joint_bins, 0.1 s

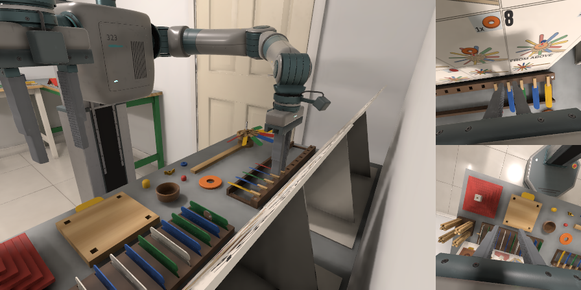R joints 122 76 -110 125 -78 95 -132, 443 -421 213, 0 0 -100, 0 100 0, 50. L joints 91 8 -102 71 -85 79 54, 682 -14 55, 0 0 -100, -16 -99 0, 21. Torso joints 660. Base. Camera 809 -586 356, -45 81 -39, 87 49 2

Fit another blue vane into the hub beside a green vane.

128 128 128 128 128 128 128 99 127 128 127 127 127 127 128 42 128 128 128 128
